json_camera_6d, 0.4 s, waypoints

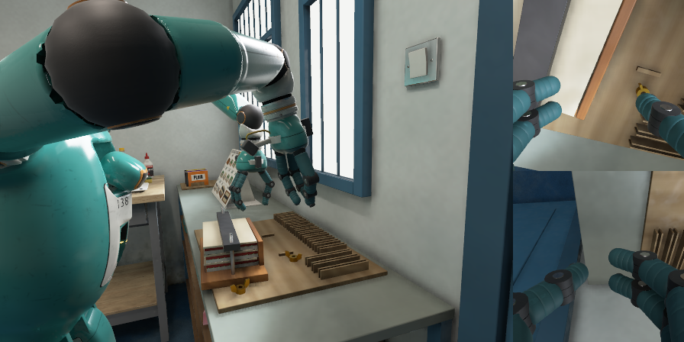R 88 45 530, 30 93 20, -29 -11 95, 16, tips 0 -17 146, 12 16 147, -12 16 147. L -9 88 822, 3 99 13, 86 -10 49, 60, tips 0 39 145, 12 -38 146, -12 -38 147. Base. Camera 392, -4 -99 -15
{"right": {"position": [0.088, 0.045, 0.530], "rotation": [-0.908, 0.342, -0.240, -0.293, -0.111, 0.950], "gripper": 0.016, "thumb": [0.000, -0.017, 0.146], "index": [0.012, 0.016, 0.147], "middle": [-0.012, 0.016, 0.147]}, "left": {"position": [-0.009, 0.088, 0.822], "rotation": [-0.501, -0.100, 0.860, 0.865, -0.095, 0.493], "gripper": 0.060, "thumb": [0.000, 0.039, 0.145], "index": [0.012, -0.038, 0.146], "middle": [-0.012, -0.038, 0.147]}, "base": [0.000, 0.000, 0.000]}

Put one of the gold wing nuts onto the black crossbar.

{"right": {"position": [0.088, 0.045, 0.530], "rotation": [-0.908, 0.343, -0.240, -0.293, -0.112, 0.949], "gripper": 0.016, "thumb": [0.000, -0.017, 0.146], "index": [0.012, 0.016, 0.147], "middle": [-0.012, 0.016, 0.147]}, "left": {"position": [0.085, 0.136, 0.818], "rotation": [-0.783, -0.056, 0.620, 0.621, -0.139, 0.771], "gripper": 0.046, "thumb": [0.000, 0.032, 0.145], "index": [0.012, -0.032, 0.146], "middle": [-0.012, -0.032, 0.147]}, "base": [0.000, 0.000, 0.000]}
